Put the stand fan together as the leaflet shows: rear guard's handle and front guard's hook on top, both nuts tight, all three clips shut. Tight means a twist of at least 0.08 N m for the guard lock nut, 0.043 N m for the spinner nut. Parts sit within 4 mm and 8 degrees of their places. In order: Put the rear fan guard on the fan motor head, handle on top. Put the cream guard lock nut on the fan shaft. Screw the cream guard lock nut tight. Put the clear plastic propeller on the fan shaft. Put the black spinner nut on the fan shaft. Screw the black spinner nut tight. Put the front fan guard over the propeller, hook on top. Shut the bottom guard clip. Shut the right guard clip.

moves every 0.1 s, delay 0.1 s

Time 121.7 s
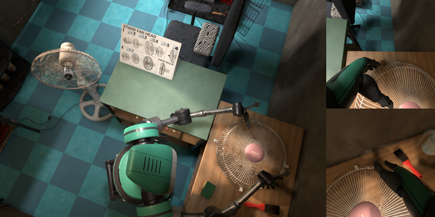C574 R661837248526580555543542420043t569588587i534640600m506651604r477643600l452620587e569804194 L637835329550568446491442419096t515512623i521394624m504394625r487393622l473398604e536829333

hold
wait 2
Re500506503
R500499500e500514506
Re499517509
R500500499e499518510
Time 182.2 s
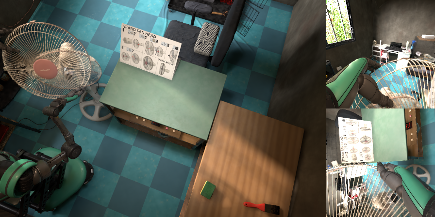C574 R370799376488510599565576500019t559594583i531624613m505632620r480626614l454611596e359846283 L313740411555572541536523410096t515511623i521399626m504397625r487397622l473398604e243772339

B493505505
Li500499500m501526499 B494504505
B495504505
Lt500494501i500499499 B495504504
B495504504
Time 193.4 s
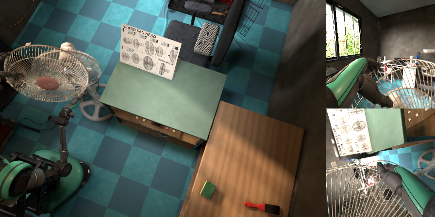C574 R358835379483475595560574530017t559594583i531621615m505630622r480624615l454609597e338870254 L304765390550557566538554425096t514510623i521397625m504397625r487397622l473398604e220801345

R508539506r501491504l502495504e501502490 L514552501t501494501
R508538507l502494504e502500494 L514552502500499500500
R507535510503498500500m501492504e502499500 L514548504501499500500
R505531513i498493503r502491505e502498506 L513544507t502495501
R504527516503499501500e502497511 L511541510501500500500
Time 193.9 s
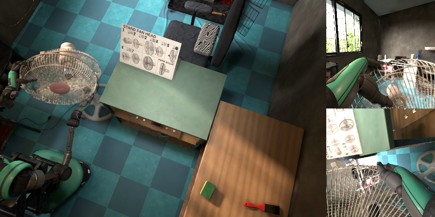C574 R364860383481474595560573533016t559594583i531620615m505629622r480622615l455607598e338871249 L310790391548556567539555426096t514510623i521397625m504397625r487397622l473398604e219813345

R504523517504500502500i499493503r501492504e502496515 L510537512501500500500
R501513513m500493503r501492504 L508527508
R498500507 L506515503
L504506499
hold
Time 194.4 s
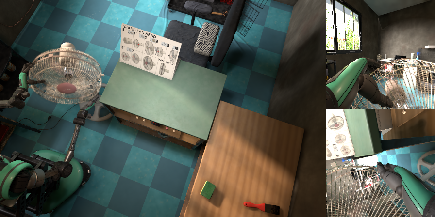C574 R367874388481472594559573534015t559594583i531619616m505628622r480622616l455607598e339869254 L313804396548555568539556427096t514510623i521397625m504397625r487397622l473398604e219819343

hold
hold
Lt502494501
hold
Lt503495501
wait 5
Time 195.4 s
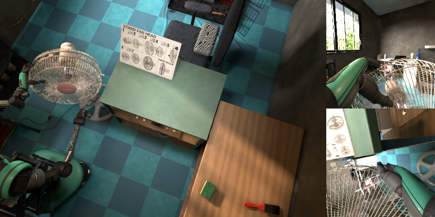C574 R367874388481472594559573533015t559594583i531619616m505628622r480622616l455607598e339869254 L313804396548555568539556427096t515510623i521397625m504397625r487397622l473398604e219819343

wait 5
Rm501493503 Lm501525499
hold
hold
hold
Rm500493503
Ri498494503
Li499501501
Lm500525499
hold
hold
R495492509503499500500 L501508506m500525499
R494495516 L500511514
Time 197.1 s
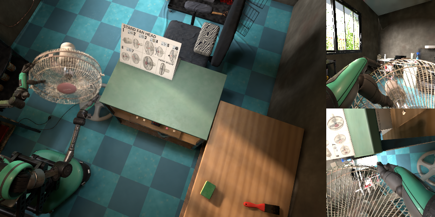C574 R367874388481472594559573533015t559594583i531619616m505628622r480622616l455607598e339869254 L313804396548555568539556427096t515510623i521398625m504397625r487397622l473398604e219819343

R492496522 L499512518500500499500
R492496524504500501500i499493503 L499510517501500499500t502494501i501500500
R492495524505500501500 L500509515502500500500m500525499e498500500
R492495522505499501500 L501509512503500500500e499500500
R493497518505499501500i499494503 L502511507503500500500e500503500
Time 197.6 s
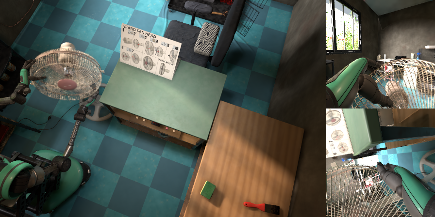C574 R366878397481471594560572534015t559594583i531619616m505628622r480622616l455607598e337867264 L311807404549554569539557427096t515510623i521398625m504397625r487397622l473398604e217820344

R494500515506499501500 L502513502503499500500
R493500515507499502500 L503514500504499500500t501494501
R493499516507499502500 L503512501505500500500
R492497517507500502500 L502510503504500501500
R493495516506500501500i498492503m500490504l501495503 L501509505503499501500
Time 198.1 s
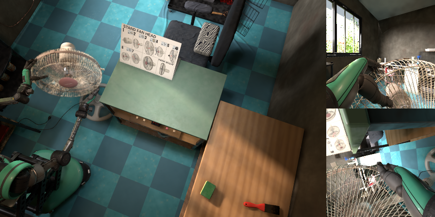C574 R365882405481464591559570540015t559594583i531619616m505628622r480622616l455607598e336863273 L311811407548550572538562432096t515510623i521398625m504397625r487397622l473398604e215822343

R494493511 L502508504
Ri498492504m500490505r500492503l501495503
Rm500491504 Li499500500
L502508504
R495489499502498501500i498493503r501494503 L503507501498500499500t499494501i499499499
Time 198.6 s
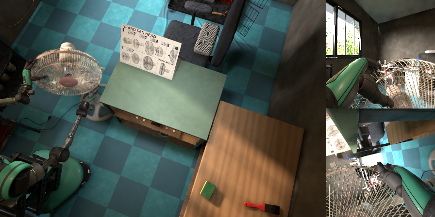C574 R364883407482462591559569541013t559594583i531617617m506625624r481619617l456605600e335860278 L311811407548548574537565434096t516511623i521398625m504398625r487397622l473398604e215822343

R496487494501498501500 L503506499497500499500m500524499
R497487495l502496502 L504506498
Rm500491504r501491504l502495502
L505506499
Lm500525500
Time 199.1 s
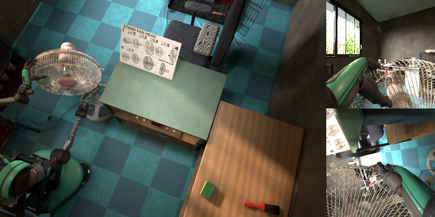C574 R364883405481463591558570541013t559594583i530617617m505625624r480619617l456604600e336863274 L310811407548549573538564433096t513510623i521398625m504397625r487397622l473398604e215822343

Rm501491504 Lt503495501i500499499
Lt504495501i500498498
Li500497498
Li500497498
Lt505495501i500496498
Li500496498
R498489501502500500500 Li501495497
Li501495497
Ri499493503l502493504 Li501495497
Rm501491503 Li500498499m501526500
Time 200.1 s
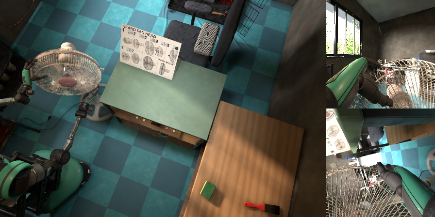C574 R364883405482463591559570540012t559594583i530616618m504624624r480618618l456603600e336863273 L310811407547549574538564433096t516509623i521395624m503396625r487397622l473398604e215822343

Li500501500
Rr502492503 Li500501501
R497489503
Lt502496501i500501500
hold
Ri499494502 Lm501527500
Li499501501
hold
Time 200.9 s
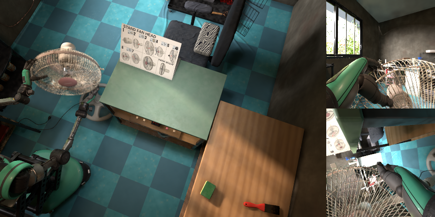C574 R364883405482463591559570540011t559594583i530615618m505623624r480617618l457602601e336863274 L310811407547548574538564433096t516510623i521397625m504397625r487397622l473398604e215822343

Lt501495501i499502501
hold
hold
hold
hold
hold
Lt501495501
hold
Li500502501
hold
hold
Lt500495501
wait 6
Li500501500
hold
hold
Lm502527500
hold
Li500500499
Li500500499m501526500
Li500498499
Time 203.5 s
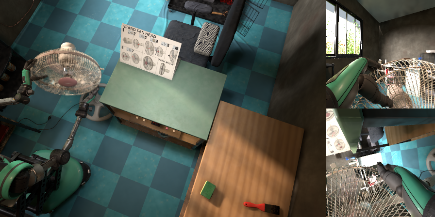C574 R364883405482463591559570540011t559594583i530615618m505623624r480617618l457602601e336863274 L310811407547548574539564434096t515510623i521398625m504397625r487397622l473398604e215822343

Li500497498
Li500497498
Li499496498
Rm500493503 Li499495498
Li500495497
Li500494497
Li500494497
Li500497499
Lt500494501i500501501
hold
Li500502501
hold
Lm501526499
Lt499495501
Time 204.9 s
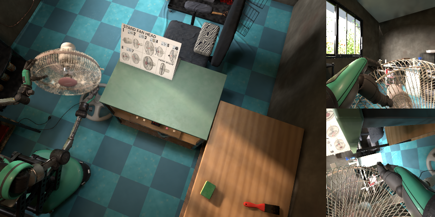C574 R364883405482463591559570540011t559594583i530615618m504623624r480617618l457602601e336863274 L310811406547548574539564434096t515509623i521397625m504397625r487397622l473398604e215822343

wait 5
Li501500500
hold
Lt500494501
hold
Rm501492503 Lm502525499
hold
Lt500495501
hold
Li499500499
Li499500499
Li499500499
hold
Li500499499
Li500498498
Li499497498
Li499496498
Li499495498m501525500
Li500495498
Li500495497
Rl502495502 Li500494497
Li500494497
Lt499494501i500499500
Rm500492503 Li500502501
hold
hold
hold
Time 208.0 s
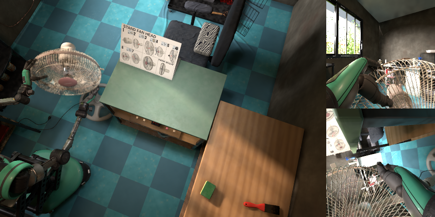C574 R364883405482463591559570540011t559594583i530615618m504623624r480617618l457602600e336863274 L310811406547548574539564433096t515510623i521397625m504397625r487397622l473398604e215822343

hold
Li501502501
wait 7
Li499502501
hold
hold
hold
Lt500495501
hold
hold
hold
hold
Li500501500
Ri498494502m501493503
hold
hold
Rm501492503 Li500500499
Li500499499
Ri499494503 Li500498499
Li500497498
Li500496498
Ri499494502 Li500496498
Rl501495503 Li499495498
Li499495497
Li500494497
Li500494497
Li501498499
Li501501501
hold
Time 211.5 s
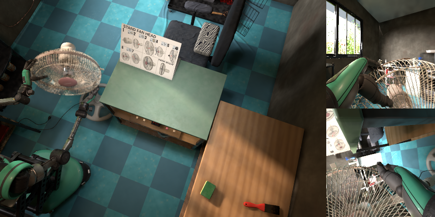C574 R364883405482463591559570540011t559594583i530615618m505623624r480617618l456603601e336863274 L310811406547548574539564434096t515510623i521396625m504397625r487397622l473398604e215822343

Rl502495502 Li500501500
Rm500492503
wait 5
Rr501493503
hold
Li499501501
hold
Rm501492503
Li500502500
hold
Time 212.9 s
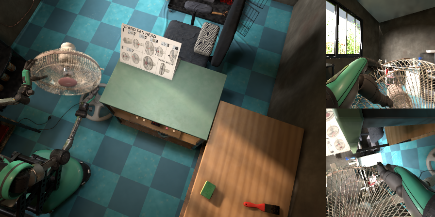C574 R364883405482463591559570540011t559594583i530615618m504623624r480617618l457602601e336863274 L310811406547548574539564434096t515510623i521397625m504397625r487397622l473398604e215822343

hold
Li500502501
Li500504502
Li500505502
Li500506501
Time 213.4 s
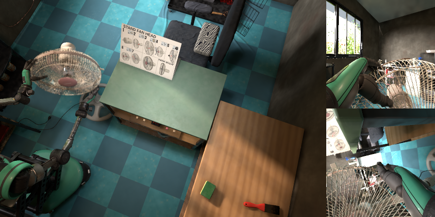C574 R364883405482463591559570540011t559594583i530615618m504623624r480617618l457602600e336863274 L310811406547548574539564434096t515510623i521398625m504397625r487397622l473398604e215822343

hold
Li499504501
Rr502493503
Li499506502
hold
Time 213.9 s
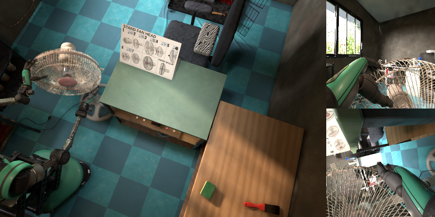C574 R364883405482463591559570540011t559594583i530615618m504623624r480617618l457602600e336863274 L310811406547548574539564434096t515510623i521398625m504397625r487397622l473398604e215822343

hold
hold
Rl501495503 Lm501524500
Li499505501
Li500504501
hold
hold
Li499502500
Rr501493503
Lm502523499
Li500501500
Rl502495502 Lt501494501
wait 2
R499491502i499496502m501494503r501494503l501496502 L503503499t501496500i499498499m502520500r500498500l499498499
R501494502t503498501i501508496m501508496r500507497l499505497 L502501498t501498500i499496499m502519501r500496500
R502496501t506497502i503520487m501518489r499516490l497511492 L501498497i499495498m502518501l500498499
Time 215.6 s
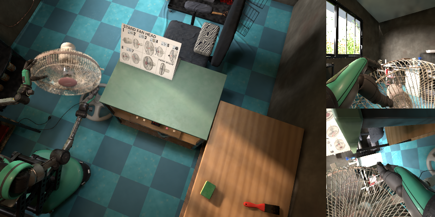C574 R364883405482463591559570540011t559594583i530615618m504623625r480617618l456602601e336863274 L310811406547548574539564433096t516510623i521399626m504398625r487395622l472397603e215822343

R503498499t506496502i504525481m501527480r498524482l495519484 L499496496t499497501i499494498m501516501
R504503495t506496502i503518485m501524479r498522480l496513488 L498495495t498496501i501496499m500511501
R505504492i502512488m500515485r498514485l498509490 L498494493t497495501i501497499m499506500
R505502489t503498501 L499493488m499502500e499496501
R505500485m500502497 L499493484m499496500
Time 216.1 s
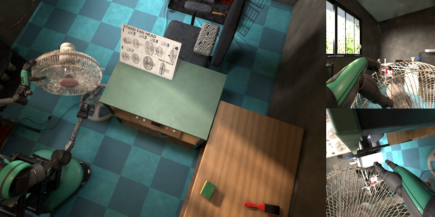C574 R366884403482461590558570542047t568588586i534645595m506656599r477647595l451623583e338863273 L310809404548549572538563432092t515509623i521394624m505410627r487393622l472396602e214822343

R505499482 L500494482t500503500m499487499
R502500482501500501500 L498498482t500505500m499487498
R490505485506500507500 L482508484t501504500m500490498
R476511488511501512500 L462519487500499500500e462511497
R468513490513501515500 L451526492m500498500e451512494
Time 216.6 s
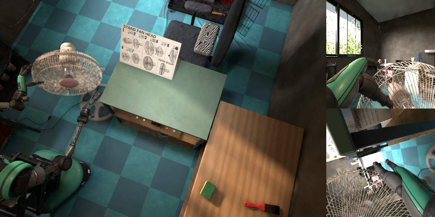C574 R365885395484455588553571545047t569588586i534645595m506654601r477648593l451624582e338866264 L305810395548549573538563432096t515512623i521394624m504395625r487393622l472396602e211823343

R467512490514501516500e481507498 L450528497e448511491
R467513490514501516500e486505500 L454532503500500500500e450510487
R468513490513501516500e488502503 L457534509e453507484
R468513490513501516500e487500507 L461535516e460505484
R469512492513501515500e487498511 L465536523500499500500e468503485
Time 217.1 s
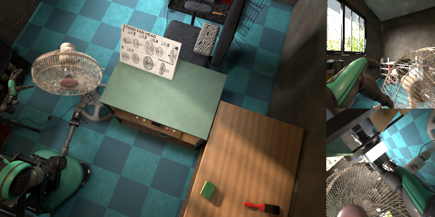C574 R348891389503433575534571562047t569588586i534645595m506654601r477648593l451624582e329870263 L280826395548549573538563433096t515512623i521394624m504394625r487393622l472396602e185828338

R478508503508501509500e489494519 L471537531e478503488
R490504514 L477534535e487503492
R496502519 L486522530e495502497
R496502519 L493509523e501500500
R496498517 L497502520e504499502
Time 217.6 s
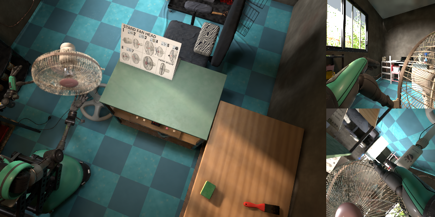C574 R341894393511427568527568568047t569588586i534645595m506654601r477648593l451624582e323866274 L268842411547549573539563432096t516513623i521394624m504394625r487393622l472396602e175830332

R497494514 L498501518e505499503
R499496508 L500502515e506501503
L503500513e507501504
R501503496e503501498 L504499508501500499500e507500503
R502507489m500503496e506506491
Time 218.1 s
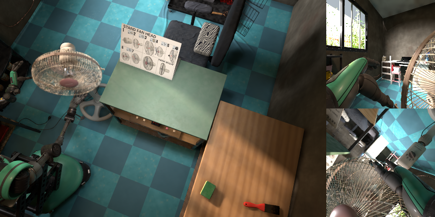C574 R340893397511427568527568568047t569588586i534645595m506655601r477648593l451624582e321860283 L268843419547549573539563433096t515513623i521394624m504394625r487393622l472396602e177830334

R505504478e512518470 L498499496
R507502468m500502497e516527452 L494500490
R515490462500499496500e522525442 L495497480
R523476460499498491500e527517439 L499495469
R528466458498498487500e531508439 L501495463
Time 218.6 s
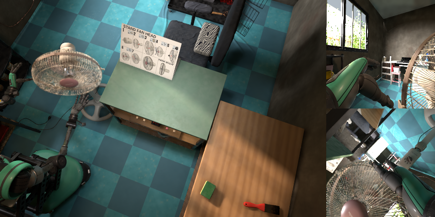C574 R344892383508428569528568568047t569588586i534645595m506655601r477648593l451624582e328869265 L267842414548548573539563433096t515512623i521394624m504394625r487393622l472396602e175830333

R529463458498498485500 L500495462
R529464458498498484500 L499496464
R530464458498498483500 L500495465
R530464457498497483500 L500496465500500501500e495501497
R529464457498497482500 L500495464e496500498
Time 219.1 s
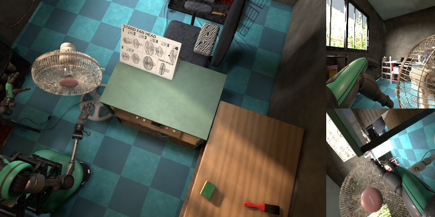C574 R359874361486433573543562565047t569588586i534645595m506655601r477648593l451624582e344869234 L267840394548548573539563433096t515512623i521394624m504394625r487393622l472396602e171831329

R529465457498497481500 L500496473
R529464457497497480500
R528465457497497479500 L500500498
R528466458497497478500
R526467459497497476500e523440468
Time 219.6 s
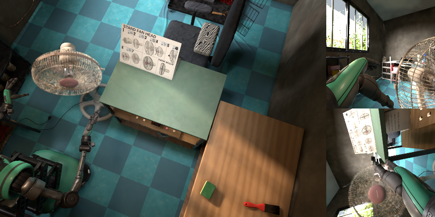C574 R373856338460448576559548565047t569588586i534645595m506655601r477648593l451624582e364848210 L267839385547549573539563433096t515512623i521394624m504394625r487393622l472396602e170831329

R523468461497496475500e510449470
R520471464496496475500e501459474
R518475467496496474500e497464477
R515480472496496474500
R512484476496496474500
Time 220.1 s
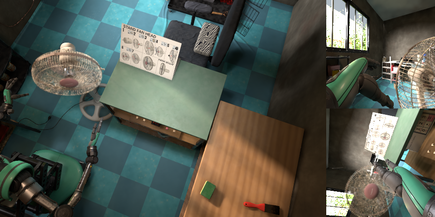C574 R382843320437479575571524566047t569588586i534645595m506655601r477648593l451624582e369821195 L267838385547549573539563433096t515512623i521394624m504394625r487393622l472396602e169831329

R509489482497497480500
R505494491499498490500
hold
hold
hold
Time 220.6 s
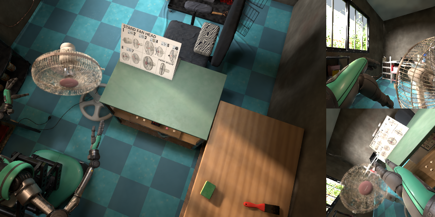C574 R385840314431497572572509569047t569588586i534645595m506655601r477648593l451624582e368813190 L267839385547549573539563433096t515512623i521394624m504394625r487393622l472396602e170831329

hold
B500499501
B502494508
B506483521
B511471537
B516461550
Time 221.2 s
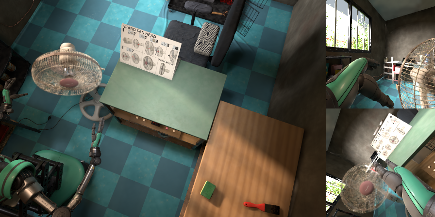C574 R386839319428497569569509572047t569588586i534645595m506655601r477648593l451624582e372814193 L265838386544548575542563435096t515512623i521394624m504394625r487393622l472396602e170831326

B519453561
B522447568
B523444573
B524444573
B522447569
